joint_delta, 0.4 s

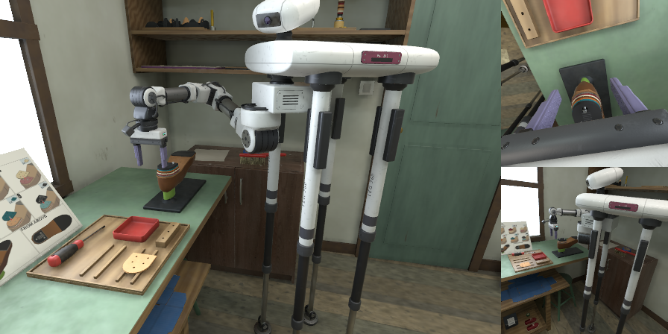R joints 80 106 -77 125 -69 93 -15, 600 -96 194, -1 -2 -100, 88 -47 0, 79. Torso joints 657. Base. Camera 567 874 521, -30 -89 -35, -95 31 2

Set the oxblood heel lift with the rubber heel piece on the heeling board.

R638472505544487498403500 B500500500
